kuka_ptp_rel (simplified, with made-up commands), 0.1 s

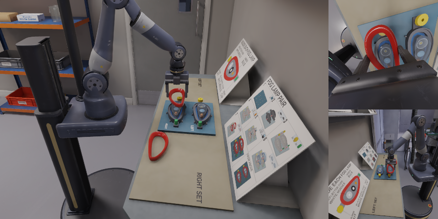R joints -6 26 103 1 50 -76, 436 40 102, 2 1 -100, 99 -15 1, 82. Torso joints 542. Base. Camera 307 -953 625, 6 85 -52, 100 -7 -1

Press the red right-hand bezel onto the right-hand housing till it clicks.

PTP_REL {A1 1.39, A2 -0.08, A3 0.38, A4 0.20, A5 -0.36, A6 0.18}
GRIP(70.2)
